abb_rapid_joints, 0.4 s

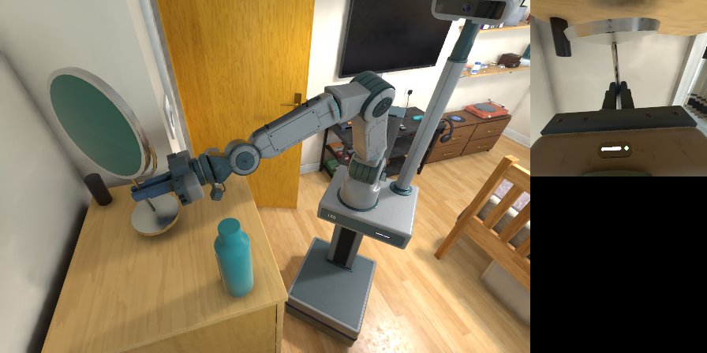R joints 4 24 -30 86 33 -10 151, 698 -371 124, 76 -63 -13, 62 77 -16, 7. Torso joints 615. Camera 902 43 481, -66 -38 -64, -48 88 -2
MoveAbsJ [4.5,24.0,-30.1,86.3,33.3,-10.5,150.8], vmax, fine, tool0;
g_MoveTo 7.4;
Set_torso [615.0];

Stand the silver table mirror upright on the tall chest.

MoveAbsJ [4.7,25.1,-27.6,90.1,38.0,-20.9,155.8], vmax, fine, tool0;
g_MoveTo 0.4;
